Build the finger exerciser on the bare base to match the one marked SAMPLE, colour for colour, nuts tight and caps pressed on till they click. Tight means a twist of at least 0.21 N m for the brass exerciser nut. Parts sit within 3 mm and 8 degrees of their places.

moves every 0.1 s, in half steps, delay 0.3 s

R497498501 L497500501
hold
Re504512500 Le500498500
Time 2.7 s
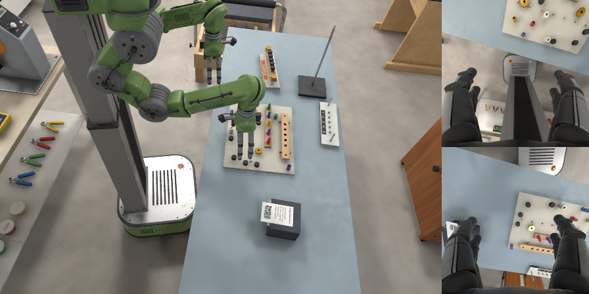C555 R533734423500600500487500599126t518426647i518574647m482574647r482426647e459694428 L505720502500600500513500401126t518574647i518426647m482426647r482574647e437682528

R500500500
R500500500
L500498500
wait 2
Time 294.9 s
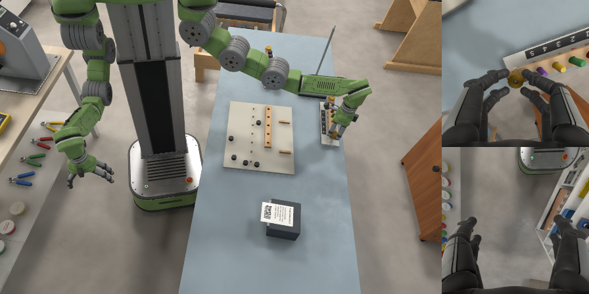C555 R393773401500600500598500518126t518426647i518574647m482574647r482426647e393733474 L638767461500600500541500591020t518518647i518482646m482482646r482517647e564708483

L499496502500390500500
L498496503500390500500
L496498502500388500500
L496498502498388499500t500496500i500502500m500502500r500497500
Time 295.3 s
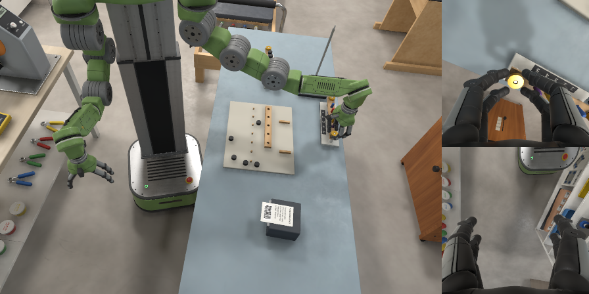C555 R393773401500600500598500518126t518426647i518574647m482574647r482426647e393733474 L639767460500600500460500592020t518518647i518482646m482482646r482517647e565708483

L497498501499390497500t500494500i500505500m500505500r500495500
L496502502500398500500t500494500r500495500
L497502501500434500500t500494500i500505500m500505500r500495500
L499502502500484500500t500494500i500505500m500505500r500494500
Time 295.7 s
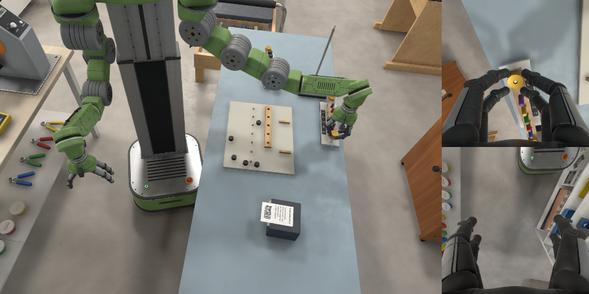C555 R393773401500600500598500518126t518426647i518574647m482574647r482426647e393733474 L639767461500600500403500523015t518515647i518484646m482484646r482515647e565708483

L497502501500542500500t500494500i500505500m500505500r500494500
L496500502500588500500t500499499i500505500m500505500r500500499
L497500501500608500500t500496498i500505498m500504498r500493497
L497498501500610500500t500491496i500512495m500511495r500486494
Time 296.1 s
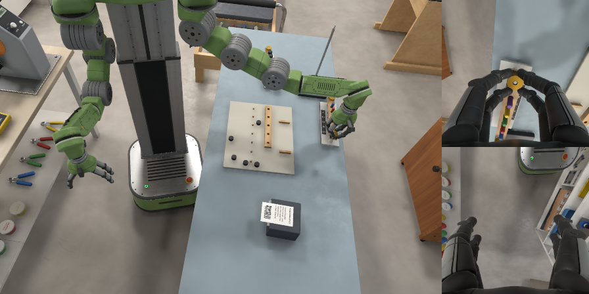C555 R393773401500600500598500518126t518426647i518574647m482574647r482426647e393733474 L639768460500600500400500508003t518508647i518489647m482489647r482512648e565708483

L496498502500610500500t500486494i500518491m500517491r500479490
L496496502498610499500t499486493i500519490m500518491r500479490
L497496501500610500500t499489494i500517491
L497496501500612500500
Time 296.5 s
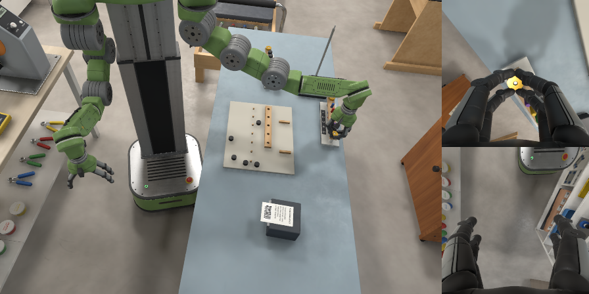C555 R393772401500600500598500518126t518426647i518574647m482574647r482426647e393733474 L639769461500600501437500578000t519503645i518493646m482493645r482507646e565708483

L497494501500612500500
L497496501500610500500
L497494501500610500500
L497494501500612500500
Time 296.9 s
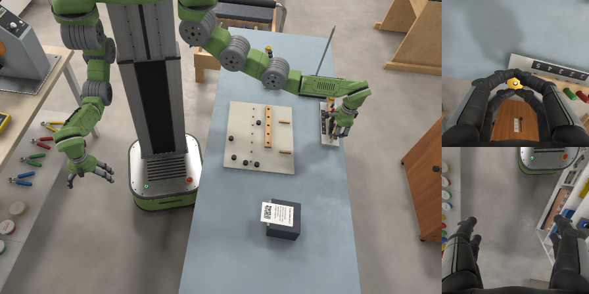C555 R393772401500600500598500518126t518426647i518574647m482574647r482426647e393733474 L639769461500600500514500599000t520502645i518494645m482494645r482507646e564708483

L497494501500610500500
L497494501500610500500
L497494501500610500500
L497494501498604499500
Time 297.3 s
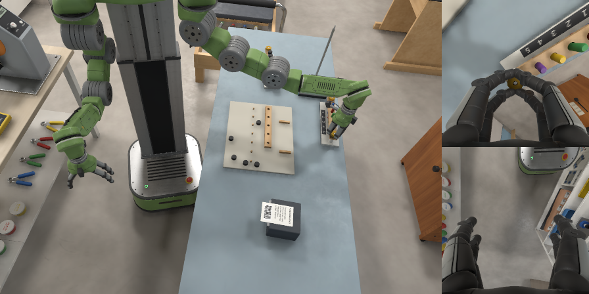C555 R393772401500600500598500518126t518426647i518574647m482574647r482426647e393733474 L639769461500600500582500557000t520502645i518494645m482494645r482507646e565706483

L497494501498566499500
hold
Lt499492496i500514493m500512494r500485493
Lt499494497i500512494m500511495r500487494
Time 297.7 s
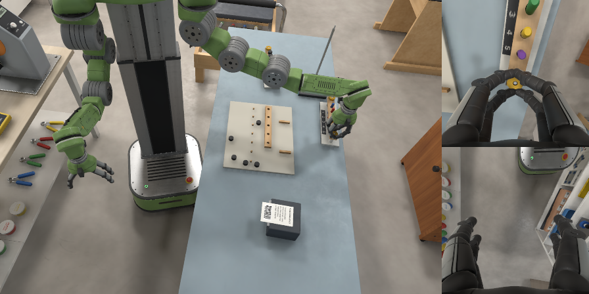C555 R393772401500600500598500518126t518426647i518574647m482574647r482426647e393733474 L639769461500600499600500491000t520502645i518494645m482495645r482506645e565705484

L497494501500504500500t499492496i500515493m500513493r500484492
L497494501500528500500t499490495i500517492m500516492r500482491
L497494501500552500500
L497494501501564498500i500517491
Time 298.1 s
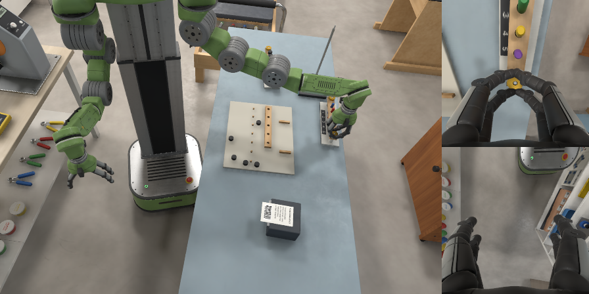C555 R393772401500600500598500518126t518426647i518574647m482574647r482426647e393733474 L639769461500600499599500490000t520502645i518493645m482495645r482506646e565705483

L496494502501566498500t499494497i500512494m500510495r500487494
L496494502500558500500t498493496i500514493m500512494r500486493
L497496501500548500500t498494497i500512494m500510495r500487494
L497496501500542500500
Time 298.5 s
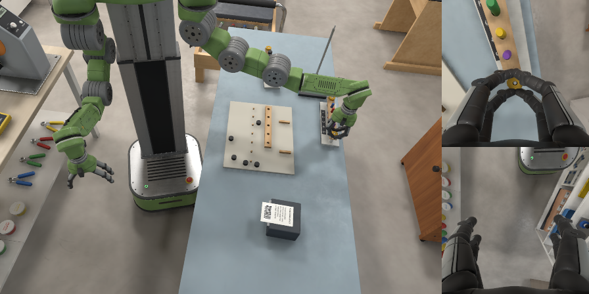C555 R393772401500600500598500518126t518426647i518574647m482574647r482426647e393733474 L639769461500600500589500453000t520501645i518493646m482495645r482506646e565704483

L496494502500542500500t499494497
L496494502500542500500
L496496502498540499500t499493496i500515493m500512494r500485492
L496496502498530499500t499492496i500517492m500514493r500483491
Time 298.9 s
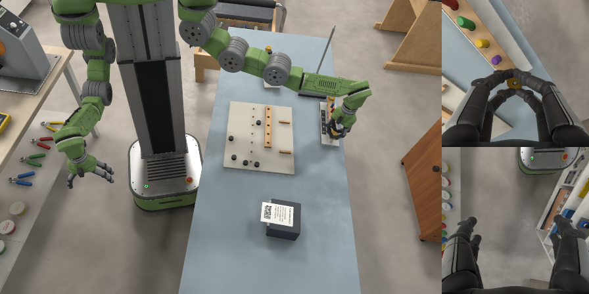C555 R393772401500600500598500518126t518426647i518574647m482574647r482426647e393733474 L639769461499600500566501425000t520501645i518492646m482495645r482506646e565702483

L496494502500520500500t499491495i500519491m500516492r500481490
L497494501500514500500
L497496501500514500500
L497494501500514500500
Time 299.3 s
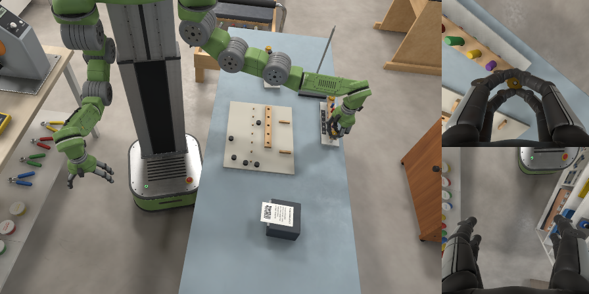C555 R393773401500600500598500518126t518426647i518574647m482574647r482426647e393733474 L639769461499600500545500411000t520500645i518492646m482496645r482507646e565702483

L497494501501516498500
L497496501501526498500
L497496501500538500500
L497494501500542500500
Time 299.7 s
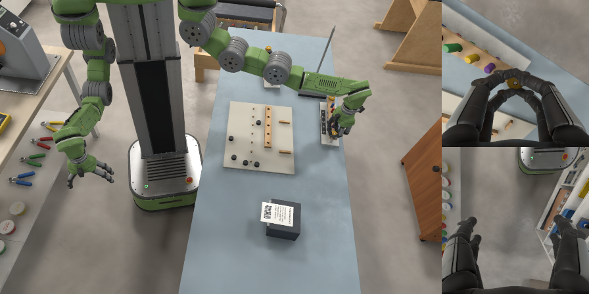C555 R393773401500600500598500518126t518426647i518574647m482574647r482426647e393733474 L639769461499600500536500407000t520500644i518492646m482496645r482507646e565701483

L497494501498540499500
L497496501498532499500
L497496501500522500500
L497496501500516500500
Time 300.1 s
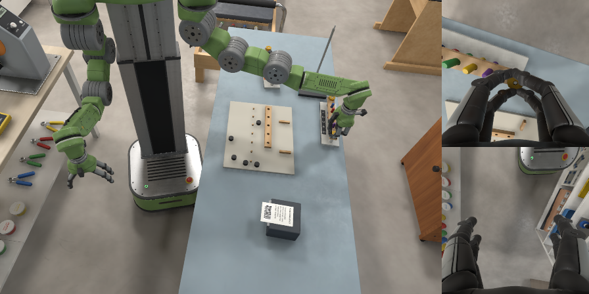C555 R393773401500600500598500518126t518426647i518574647m482574647r482426647e393733474 L638769461499600501510501401000t520499644i518492646m482496645r482507646e565700483

L497496501500516500500
L497494501500516500500
L498494499500514500500
L498494499498514499500
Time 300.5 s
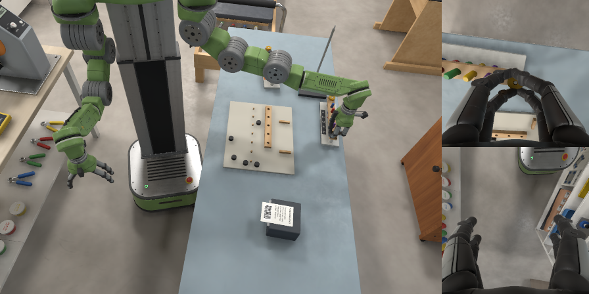C555 R393772401500600500598500518126t518426647i518574647m482574647r482426647e393733474 L638769461499600500495500400000t520498644i518492646m482498644r482508647e565699483

L500496500498516499500
L500496500500516500500
L497498501500498500500
hold
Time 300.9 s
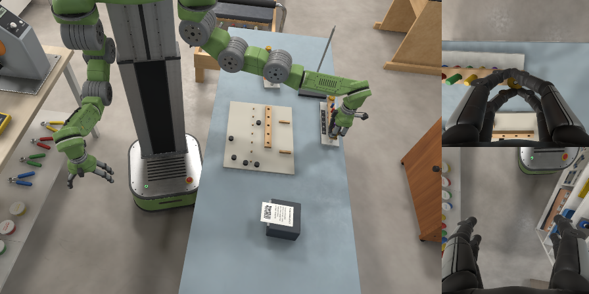C555 R393772401500600500598500518126t518426647i518574647m482574647r482426647e393733474 L638769461499600500483500401000t521497643i518490647m482498644r482508647e565699483

hold
hold
hold
L497498501500512500500e499504502
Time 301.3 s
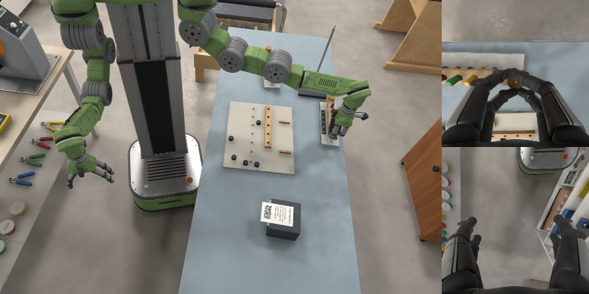C555 R393773401500600500598500518126t518426647i518574647m482574647r482426647e393733474 L638769461499600500484500401000t521497643i518490647m482498644r482508647e565699483

L497498501500524500500e499508502
L497498501500528500500
L498498499500528500500
L498498499500528500500
L498498499500526500500i500524488r500477488
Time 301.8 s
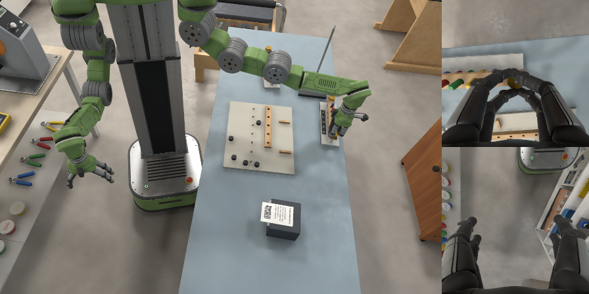C555 R393773401500600500598500518126t518426647i518574647m482574647r482426647e393733474 L638769461499600500473500404000t521497643i518489647m482499644r482509647e565700483

L498498499497520501500
L498498499497514501500t497496498
L498498499500512500500m500509495
L498498499500510500500
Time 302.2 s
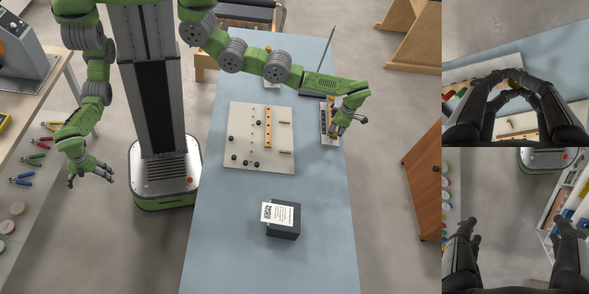C555 R393772401500600500598500518126t518426647i518574647m482574647r482426647e393733474 L638769461500600501456500410000t521495642i518487648m482502642r482510648e565699483

L498498499500510500500
L498498499500510500500
Lr500475488
hold
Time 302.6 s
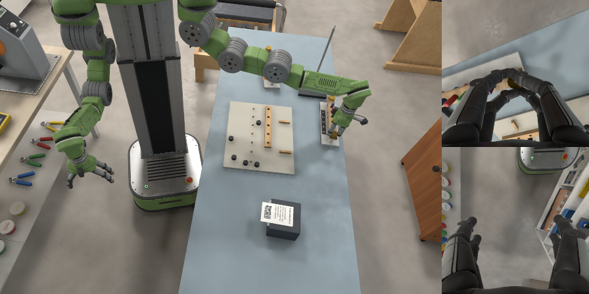C555 R393772401500600500598500518126t518426647i518574647m482574647r482426647e393733474 L638769461499600500449500414000t521494641i518487648m482502642r482511648e565699483

hold
L497498501500500500500
hold
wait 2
Lt499498499i500524488m500507496r500476488
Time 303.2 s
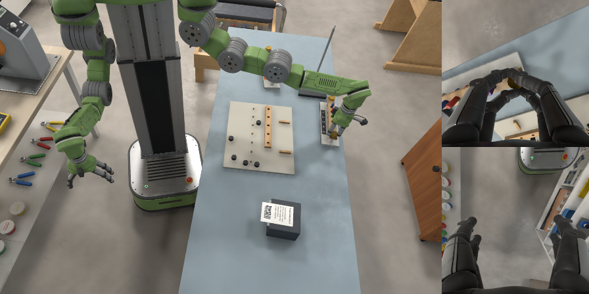C555 R393772401500600500598500518126t518426647i518574647m482574647r482426647e393733474 L638769461499600501448500415000t521494641i518487648m482502642r482511648e565699483

Lt499506502i500515493m500498500r500486493
Lt499517504i500502497m500486503r500500497
Lt498521505i500495499m500479505r500507499
Lt498524505i500495499m500477506r500507499
Lt498523505m500479505
Lt498511502m500493501r500503500
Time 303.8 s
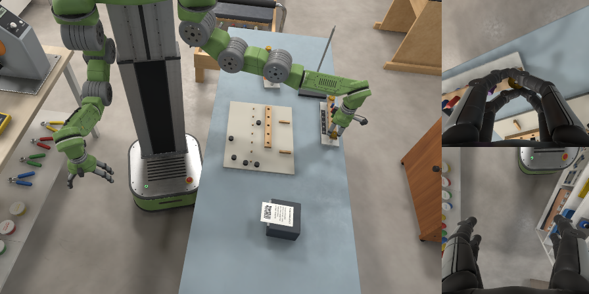C555 R393772401500600500598500518126t518426647i518574647m482574647r482426647e393733474 L638769461499600501448500415000t522497641i518487647m482502640r482513647e565699483

Lt499501501m500499500
Lt499496500m500502500r500499500
Lt500495500m500503501
Li500501500
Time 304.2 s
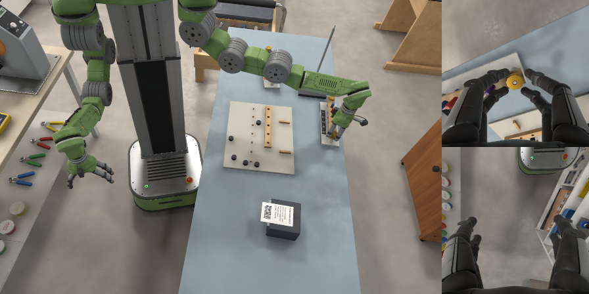C555 R393773401500600500598500518126t518426647i518574647m482574647r482426647e393733474 L638769461499600501447500415025t519522647i518482647m482480646r482518647e565699483

Lm500501500
hold
hold
hold
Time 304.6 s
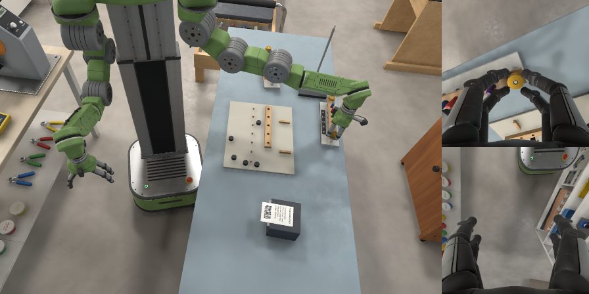C555 R393772401500600500598500518126t518426647i518574647m482574647r482426647e393733474 L638769461499600501447500415019t518518647i518482647m482483647r482518646e565699483

hold
L496496502500502500500
hold
hold
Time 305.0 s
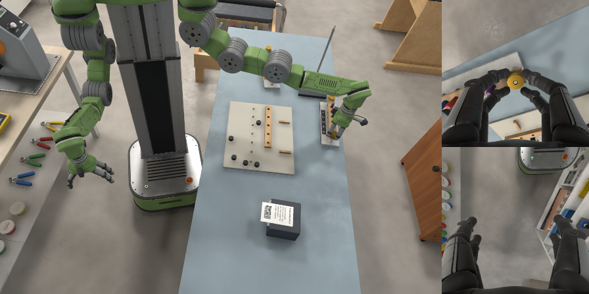C555 R393773401500600500598500518126t518426647i518574647m482574647r482426647e393733474 L638769461499600501447500415019t518518647i518483647m482483647r482518646e565699483

L491470500e493510501
L482446495498498499500t500502500i500497500m500497500r500502500e484514500
L463456488497482494500t500505500i500494500m500494500r500505500
L441480483495462488500r500505500
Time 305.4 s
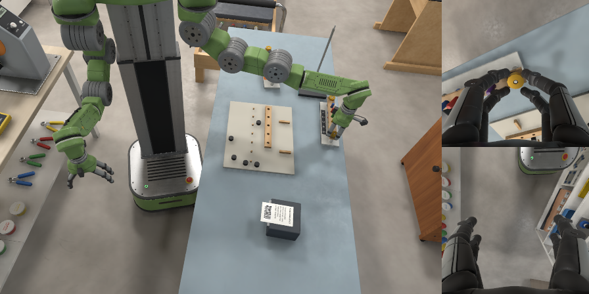C555 R393773401500600500598500518126t518426647i518574647m482574647r482426647e393733474 L638768461499600501447500416019t518518647i518483647m482483647r482518646e565699483

L418500474494450485500
L405508469494446485500
L400512466495442484500
L400514466497442485500
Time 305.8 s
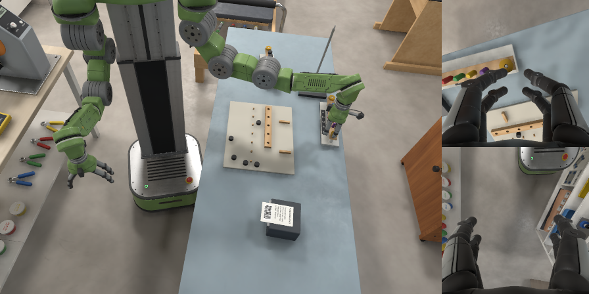C555 R393773401500600500598500518126t518426647i518574647m482574647r482426647e393733474 L627761457508600498468501405029t518522647i518478647m482478647r482522647e551713484

L401514467500442484500
L401514467503442483500
L402514465504442484500
L409512467505446487500
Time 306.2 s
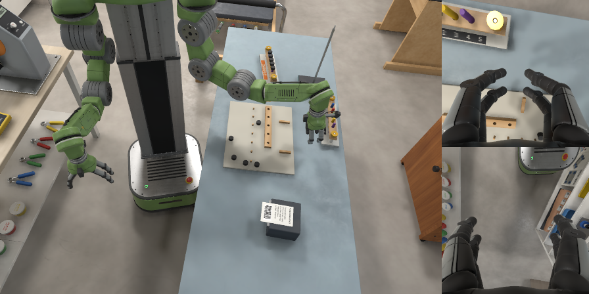C555 R393773401500600500598500518126t518426647i518574647m482574647r482426647e393733474 L607764450522598502509499400030t518522647i518477647m482477647r482523647e530728484

L427510475506458490500
L448508482507470492500
L473504491504482498500
hold
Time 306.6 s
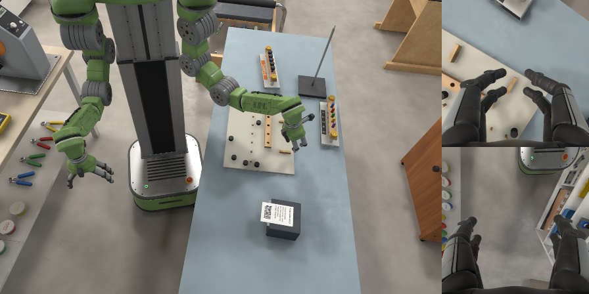C555 R393773401500600500598500518126t518426647i518574647m482574647r482426647e393733474 L590766444529595513543499410030t518522647i518477647m482477647r482523647e518733483

hold
hold
hold
hold
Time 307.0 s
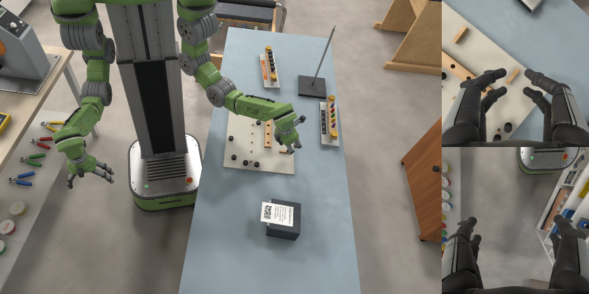C555 R393773401500600500598500518126t518426647i518574647m482574647r482426647e393733474 L585767443530594518552500415030t518522647i518477647m482477647r482523647e515734482

L498500499
hold
L499500502
hold
hold
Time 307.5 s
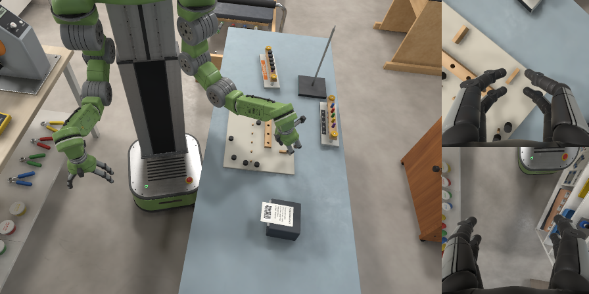C555 R393773401500600500598500518126t518426647i518574647m482574647r482426647e393733474 L585767442529594518552500415030t518522647i518477647m482477647r482523647e515734482

B497499500
B487496500
B473493500
B460489500
B450486501
B444484501
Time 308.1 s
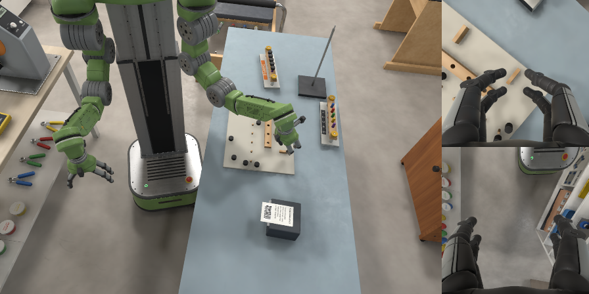C555 R392773402500600500598500518126t518426647i518574647m482574647r482426647e392733476 L585768443529594519552501415030t518522647i518477647m482477647r482523647e514734484

B442484501
B445484500
B451486500
B459489500
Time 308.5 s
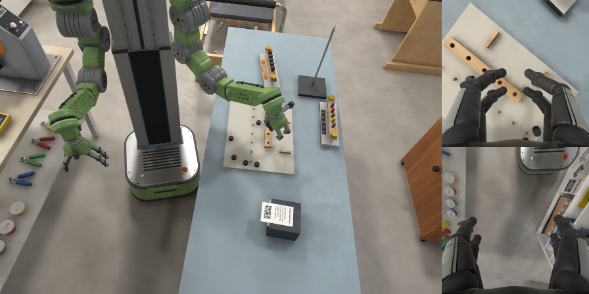C555 R381772425500600500598500518126t518426647i518574647m482574647r482426647e380733501 L574767467530594518552500415030t518522647i518477647m482477647r482523647e502734509

B471492500
B485495500
hold
hold
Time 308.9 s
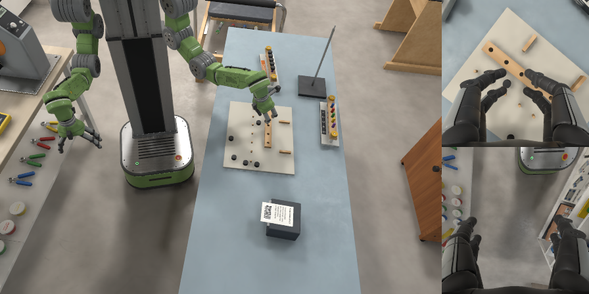C555 R373772442500600500598500518126t518426647i518574647m482574647r482426647e373733515 L565767484530594518552500415030t518522647i518477647m482477647r482523647e495734523

hold
hold
hold
hold
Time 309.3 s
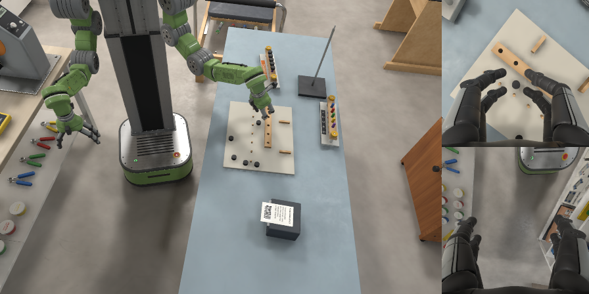C555 R371773445500600500598500518126t518426647i518574647m482574647r482426647e371733518 L563767487530594518552500415030t518522647i518477647m482477647r482523647e493734526

hold
hold
L501504498
L501518498
